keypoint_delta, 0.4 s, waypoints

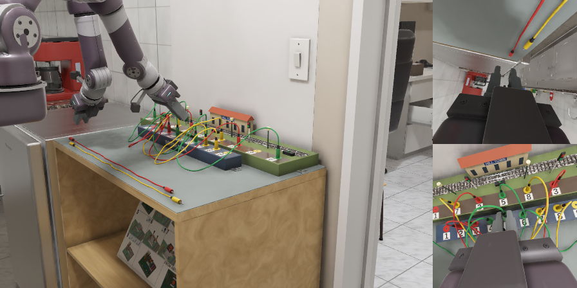R -109 295 1394, 55 74 40, 59 0 -81, 9. L -454 324 1482, -46 68 57, -76 4 -65, 21. Base. Camera 408, 0 27 96, 100 1 0

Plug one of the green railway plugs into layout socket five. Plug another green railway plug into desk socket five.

R501530503504500494494500508 L483535508494494501496498499 B500500500
